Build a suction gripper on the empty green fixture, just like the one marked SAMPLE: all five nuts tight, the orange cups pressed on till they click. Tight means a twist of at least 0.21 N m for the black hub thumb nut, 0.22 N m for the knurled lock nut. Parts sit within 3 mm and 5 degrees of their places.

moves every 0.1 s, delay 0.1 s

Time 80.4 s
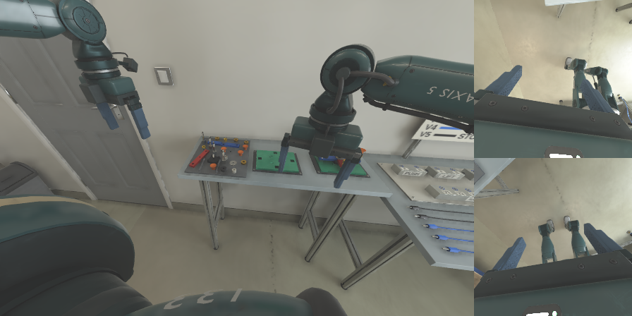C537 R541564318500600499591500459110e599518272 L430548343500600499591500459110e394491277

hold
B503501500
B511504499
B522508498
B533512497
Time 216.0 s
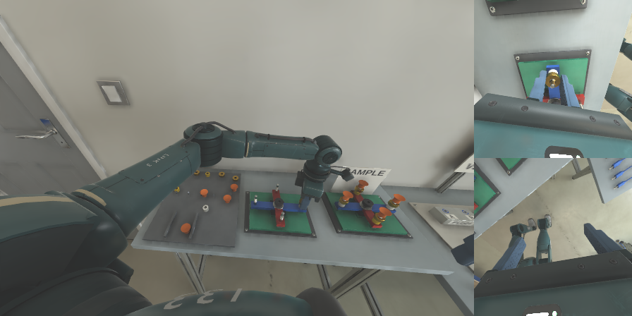C537 R596564270500600499591500459110e633530209 L556611335500600499455499411025e481548329

L499500501501559500500
L499500501500559501500
L499500501500559501500e501497500
L499500501501559500500
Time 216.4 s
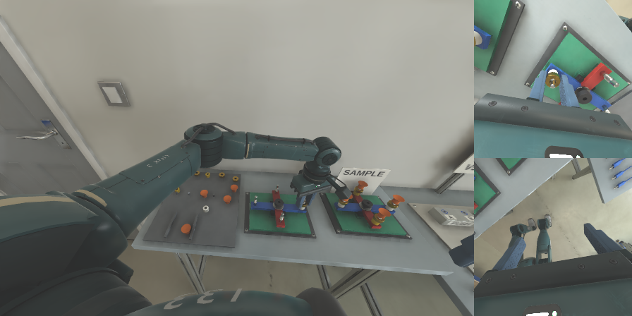C537 R596565270500600499591500459110e633530209 L556611335500600498402500479025e481549329

L499500501501560500500
L499500501501559500500e502499500
L500500501501559500500
L500500501501558500500
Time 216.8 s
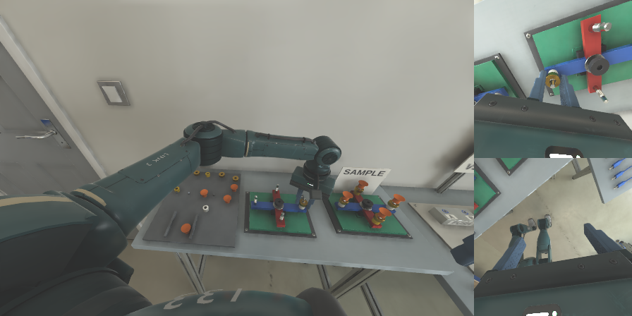C537 R596564270500600499591500459110e633530209 L555611335500600498430501571025e481548330

L500500501500556500500e501497500
L500500501500535500500
hold
L500500501501502500500
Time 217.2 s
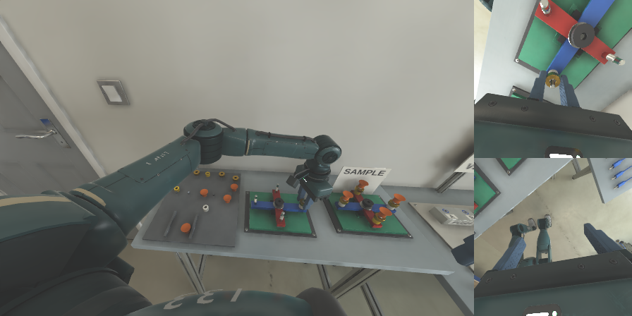C537 R596563270500600499591500459110e633530209 L555610335500600498476502597025e481546330

hold
L500500501501496500511
L500500501500475500500
L500500500500453500500
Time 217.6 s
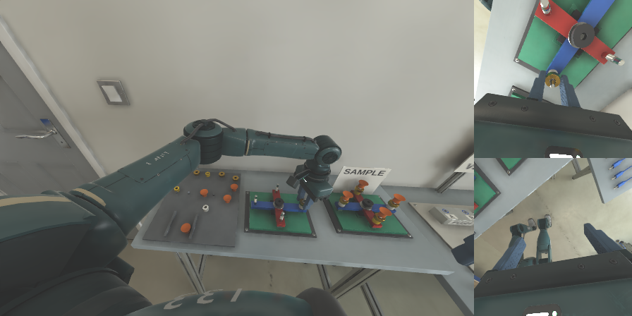C537 R596563270500600499591500459110e633530209 L555610335500600499469501595031e481546330

L500500499500442500500e502501500
L501500499500441500500
L501500500500441500500e501498500
L500500500500441500500
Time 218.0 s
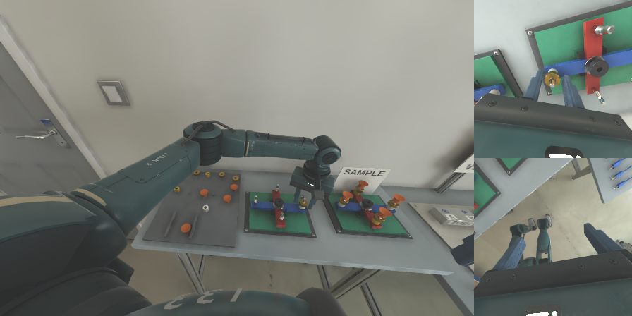C537 R596564270500600499591500459110e633530209 L555611335500600499404501529036e481547330

L500499500500441500500
L500500500499441500500
L500501500499441500500e501499500
L500501500500441501500
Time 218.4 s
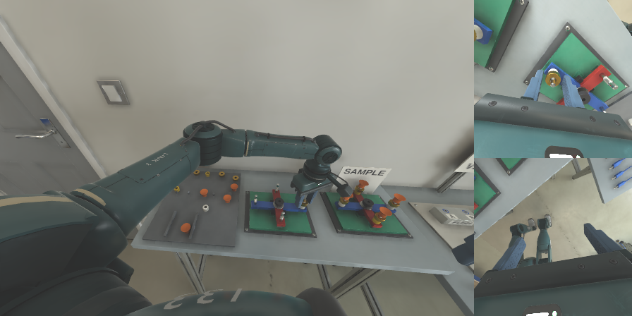C537 R596563270500600499591500459110e633529209 L555610335501600499418500443036e481547330

L500499500500441501500
L500499500500440500500
L499500500500442500500e499500500
L500501500499441500500
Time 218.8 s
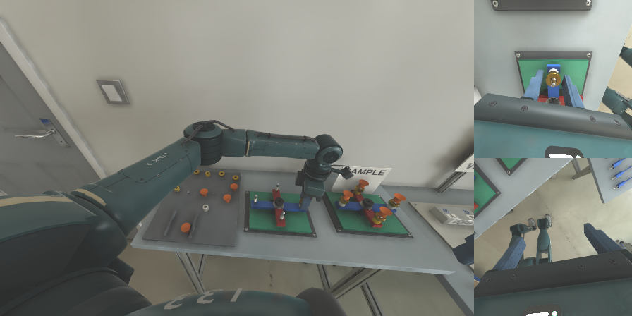C537 R596563270500600499591500459110e633530209 L555610335500600499483499402036e481547330

L500501500500441500500
L500500500500440500500e500500500
L500499500500441500500
L500500500500442500500
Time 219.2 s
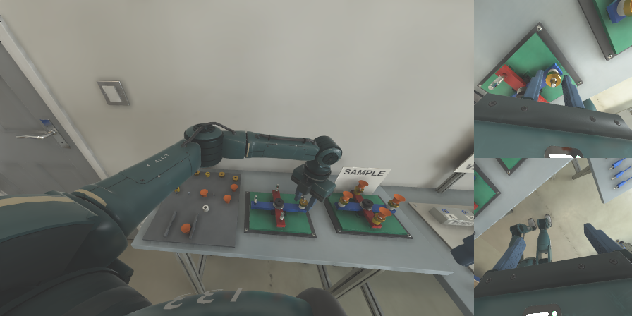C537 R596564270500600499591500459110e633530209 L555611335500600499574500433036e481549329

L500500500500441500500e500501500
L500500500500441500500
L500500500500441500500
L500500500499442500500e499500500
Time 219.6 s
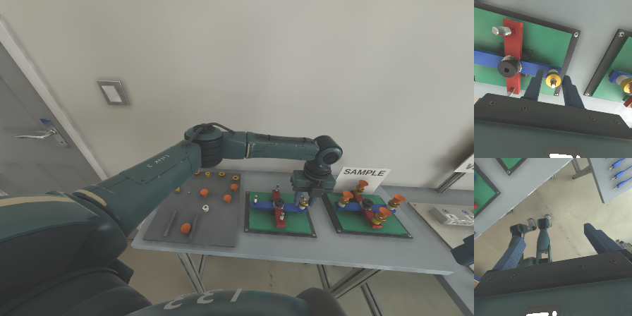C537 R596564270500600499591500459110e633530209 L555610335499600499599501516036e481549329

L500500500500441500500
L500500500500448500464
L500501499500491500500
L500500500500535500500e499498500
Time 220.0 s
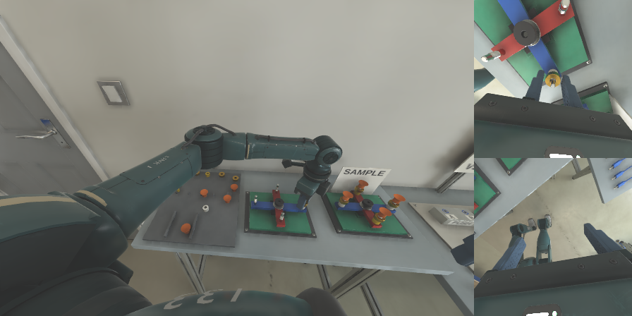C537 R596564270500600499591500459110e633530209 L555611335499600499574501567026e481550329

L500500500500555500500
L500500500500560500500
L500500500500560500500e499497500
L500499500500559500500
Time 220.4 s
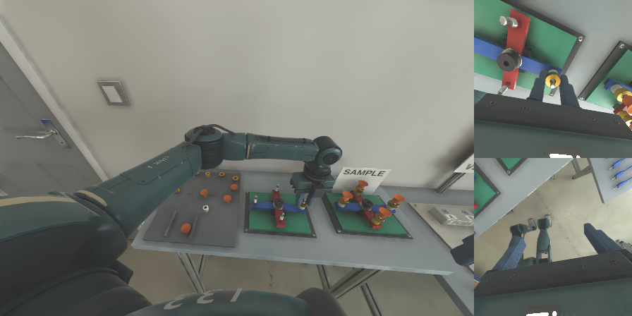C537 R596564270500600499591500459110e633530209 L555611335499600499600501498025e481550329

L500499500500559500500
L499499500500559500500e500498501
L499499500500559500500
L499499500500559500500
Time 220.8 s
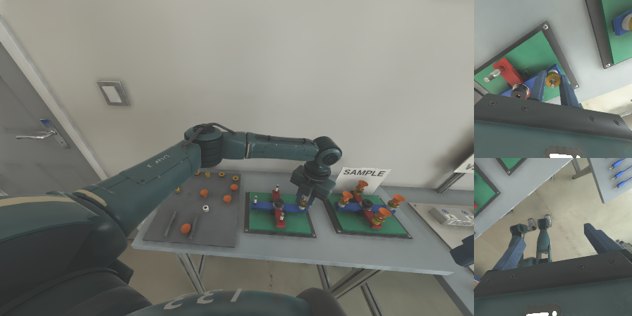C537 R596564270499600499591500459110e633530209 L555611335500600499552499415025e481549329

L499499500500559500500e500495501
L499499500500560500500
L499499500500560500500
L499499501500560500500
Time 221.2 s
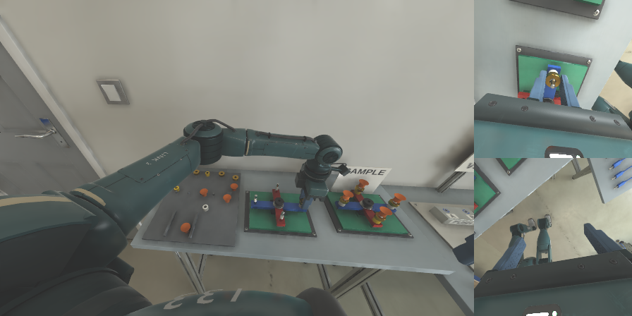C537 R596563270499600499591500459110e632529209 L556610335501600499466499406025e481547330

L499500501501560500500e500498500
L500500500501561500500
L500500500500560500500
L500500500500560500500e500498500
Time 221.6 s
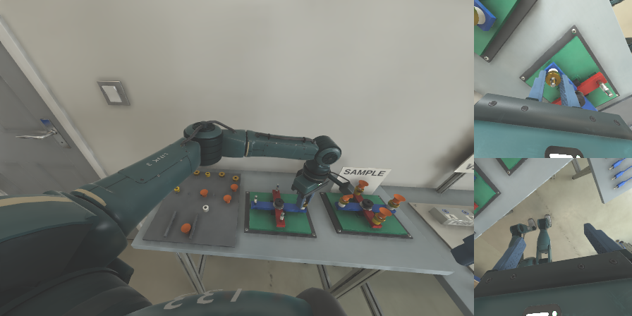C537 R596564270500600499591500459110e633530209 L555611335500600498405500468027e481548329

L500500500501559500500
L500500499501560500500
L499500499500560499500
L499500500500559500500e498497501
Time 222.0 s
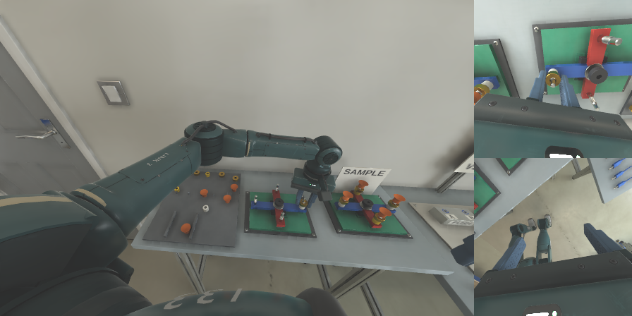C537 R596564270500600499591500459110e633530209 L555611335500600499415501553027e481548330

L499500500500554500500
L500500501500544500500
L500500501500526500500
L500500500500509500500
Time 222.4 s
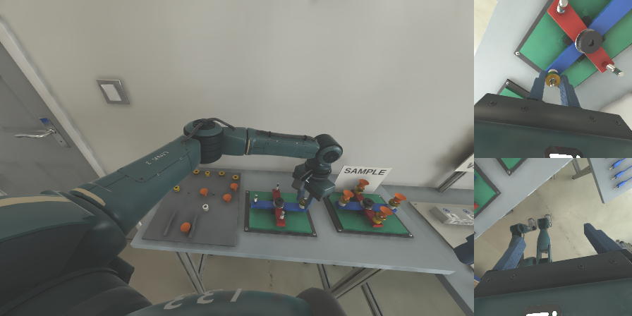C537 R596562270499600499591500459110e633529209 L555610335500600499463501593026e481546330

hold
hold
L500500501500501500510
hold
hold
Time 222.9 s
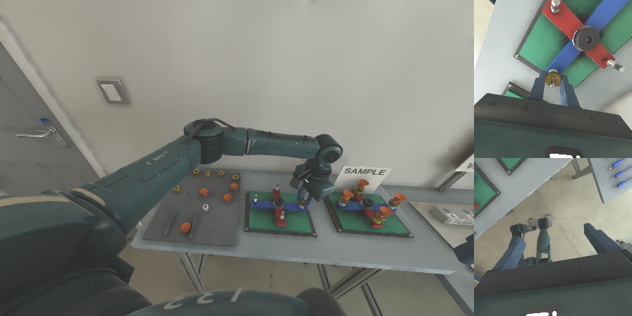C537 R596563270500600499591500459110e633529209 L555610335500600499464501593027e481546330

hold
hold
hold
L500489499
L499478500
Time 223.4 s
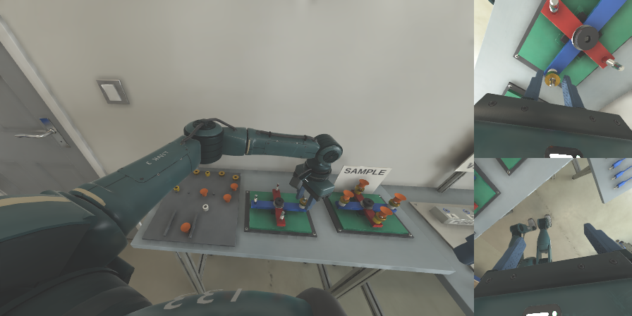C537 R596563270500600499591500459110e633529209 L555609335500600499465501594036e481546330

L495473501500499500500
L488475502500497500500
L472482506500493500500
L455489510500489500500e456493513
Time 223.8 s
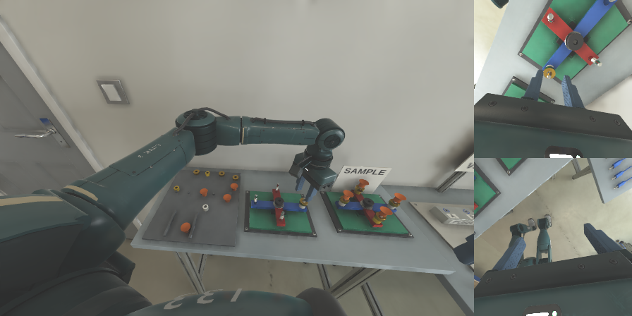C537 R596563270499600499591500459110e632529209 L549598336500600499460501591036e474540333

L445494512500486500500e446492512
L441497513499483500500
L442498512499481501500
L441499513499479501500
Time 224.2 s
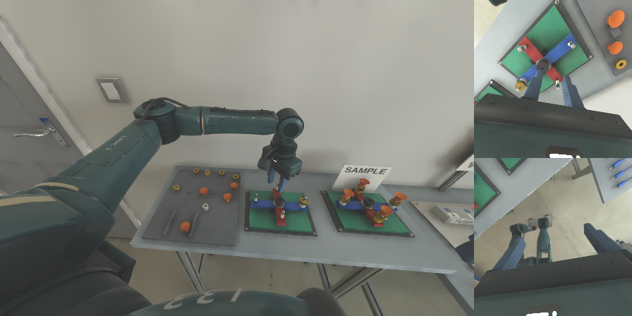C537 R596561270499600499591500459110e633529209 L524594342500600499438501579036e449537336

L441500513500477500500
L440501513500476500494e446497490
L441501512499476501500
L441500513499476501500
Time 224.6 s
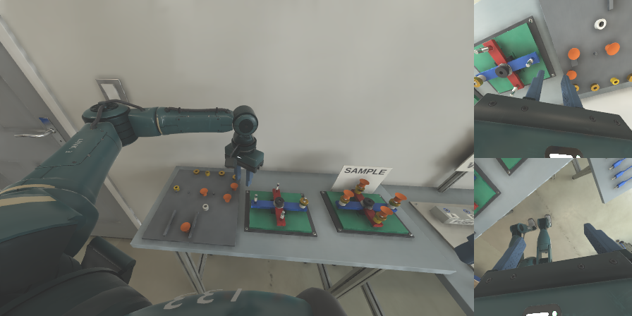C537 R596563270499600499591500459110e633529209 L498595347501600499415501552030e425538331

L441501513500476501500
L442500512500476501500
L441500513500476500500
L442501513500477500500
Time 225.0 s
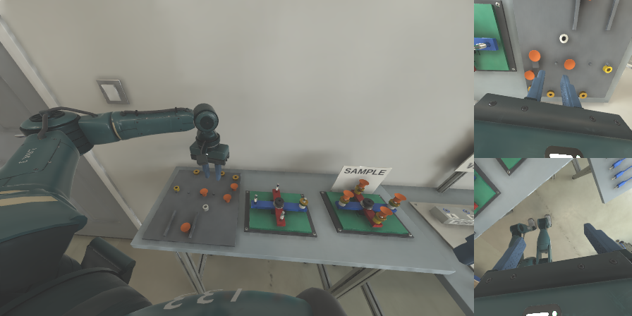C537 R596563270499600499591500459110e633529209 L472596352501600499402501518030e404539320

L442505513500479501500
L444510512500481501500
L449520511500482500500
L455528510500484500500
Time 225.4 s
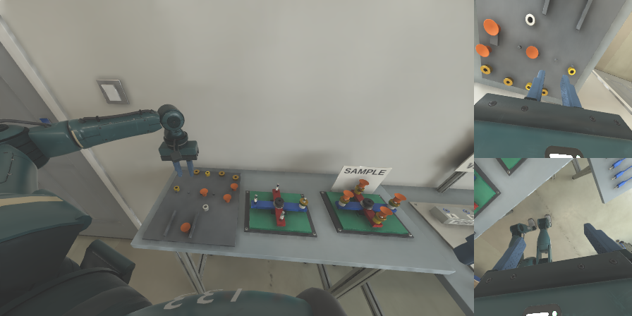C537 R596563270499600499591500459110e633529209 L448600357501600500401501488030e391541308

L469533507500489501500
L483532504500493501500
L493524502500496500500
L498515500500498500500
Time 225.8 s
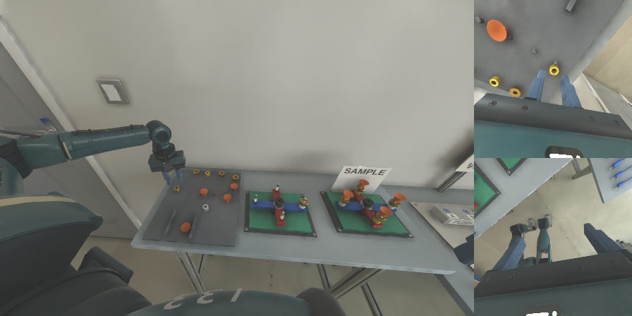C537 R596563270499600499591500459110e633529209 L439613359501600499403500475030e389543305

L500507499
L500502500
hold
hold
L501505500
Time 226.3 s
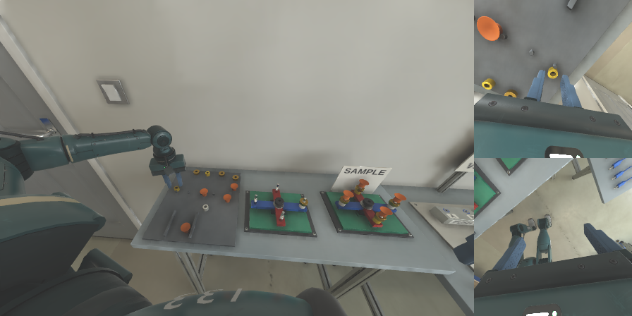C537 R596563270500600499591500459110e633529209 L439615359500600499403500474030e389543305

L501510499
L500511499e500497502
L500510500e501498501
L500507501
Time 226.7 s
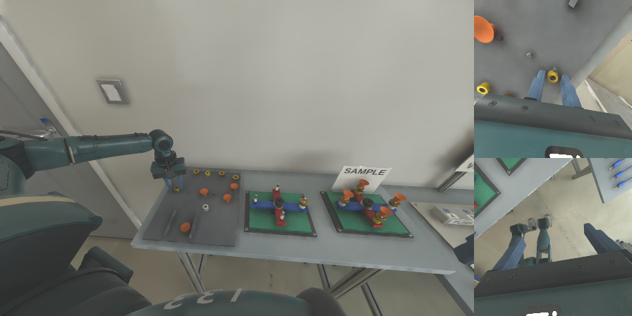C537 R596563270500600499591500459110e633529209 L439619359500600499403500474030e390543306

L500506500
hold
hold
L500500500501500500470
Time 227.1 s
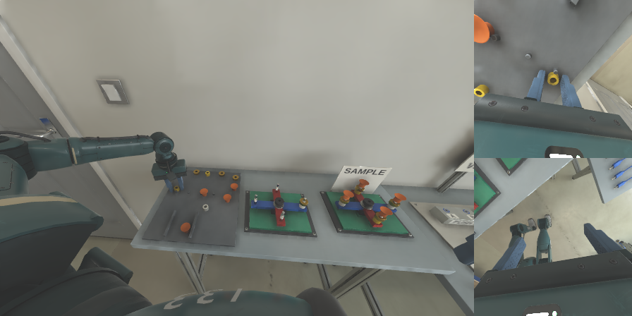C537 R596563270500600499591500459110e633529209 L439621359500600499403500474030e390544306

hold
hold
hold
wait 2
L501490499500498500500
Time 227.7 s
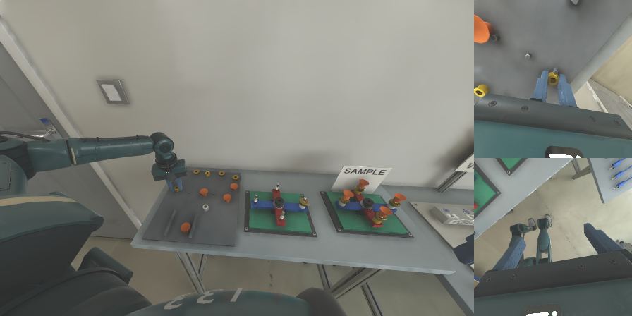C537 R596563270500600499591500459110e633529209 L439621359500600500403500474019e390544306

L504478499500496500500
L513466498500492500500
L523460498499487500500
L535462497499483500500
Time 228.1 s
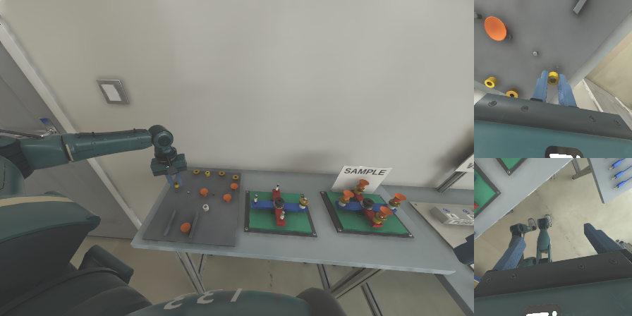C537 R596563270500600499591500459110e633529209 L443610358500600500406501465019e391542307

L544468496500480500500
Re500500500 L550476495500477500500e526492527
L554484495499475500500
L556491495500474500500
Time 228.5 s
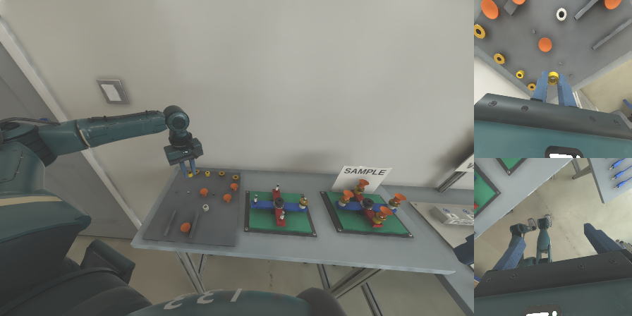C537 R596563270500600499591500459110e633529209 L463597357500600500422500438019e402539318

L556497495500474500500
L557499495500473499500
L557500495500473499500e545496522
L556500495500474500500
